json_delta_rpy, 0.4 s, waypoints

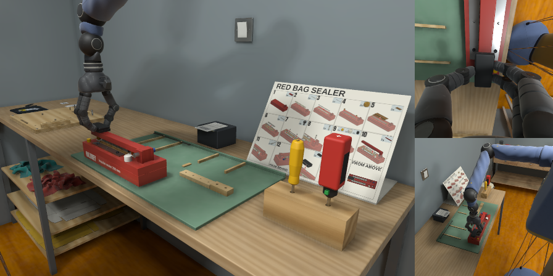R 537 146 130, -2 -2 -100, -98 -19 2, 33, tips 0 -29 176, 15 27 178, -15 27 178. Camera 260 -917 406, 54 79 -30, 82 -57 0

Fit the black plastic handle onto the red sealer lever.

{"arm": {"position": {"x": -0.6, "y": -0.2, "z": -7.1}, "grip": 0.12, "thumb": {"thumb_x": 0.0, "thumb_y": 28.4, "thumb_z": -11.9}, "index": {"index_x": 0.0, "index_y": -24.7, "index_z": -8.8}, "middle": {"middle_x": 0.0, "middle_y": -24.3, "middle_z": -8.4}}}
